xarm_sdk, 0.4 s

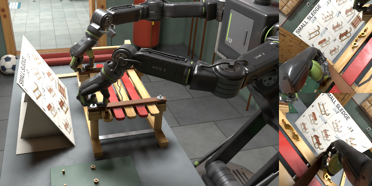R 690 -137 150, 0 -1 -100, 93 36 -1, 9, tips 18 30 106, 18 63 107, 6 45 63, -10 42 56, -22 42 51. L 687 145 149, 0 -1 -100, -94 34 0, 8, tips 18 -30 106, 18 -63 108, 7 -44 68, -9 -40 61, -21 -40 55. Base. Camera 791 1019 703, -25 -83 -49, -96 26 4
right.set_servo_cartesian([689.8, -136.9, 149.5, -179.6, 0.6, 111.0])
right.set_gripper_position(80)
right.move_thumb(17.7, 29.8, 106.4)
right.move_index(18.0, 62.9, 107.3)
right.move_middle(6.5, 44.7, 63.2)
right.move_ring(-10.3, 42.1, 56.1)
right.move_little(-22.1, 42.0, 51.0)
left.set_servo_cartesian([686.7, 145.1, 149.3, 179.9, -0.4, -109.9])
left.set_gripper_position(74)
left.move_thumb(17.7, -30.0, 106.3)
left.move_index(18.2, -63.0, 107.6)
left.move_middle(6.7, -43.7, 68.3)
left.move_ring(-9.4, -39.8, 60.9)
left.move_little(-21.0, -39.6, 55.0)
base.move(0.0, 0.0, 0.0)

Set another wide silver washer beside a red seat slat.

right.set_servo_cartesian([691.4, -135.9, 153.2, -179.6, 0.6, 111.0])
right.set_gripper_position(0)
right.move_thumb(17.9, 34.1, 104.8)
right.move_index(18.8, 58.5, 105.4)
right.move_middle(6.5, 44.8, 63.0)
right.move_ring(-10.5, 42.1, 56.3)
right.move_little(-21.7, 41.8, 51.1)
left.set_servo_cartesian([687.2, 144.9, 153.2, 179.8, -0.4, -109.9])
left.set_gripper_position(0)
left.move_thumb(17.7, -33.8, 104.2)
left.move_index(19.1, -57.4, 105.1)
left.move_middle(6.7, -43.8, 63.9)
left.move_ring(-10.4, -40.7, 57.5)
left.move_little(-21.0, -40.2, 52.6)
base.move(0.1, 0.0, 0.0)
